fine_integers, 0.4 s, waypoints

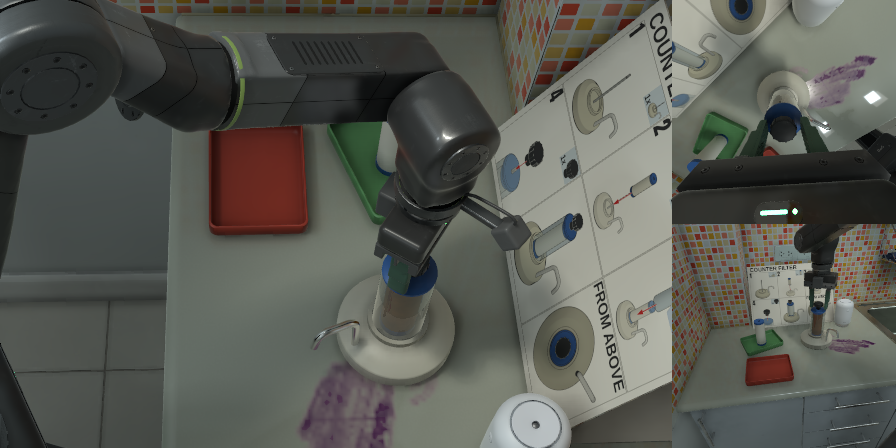R 574 -105 169, -1 0 -100, -87 -49 1, 46. Camera 181 -508 1122, 31 43 -85, 86 -50 6
57421,-10548,16880,27124,-15790,-77,4600

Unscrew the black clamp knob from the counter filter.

57391,-10554,16840,17685,-26011,-49,4600
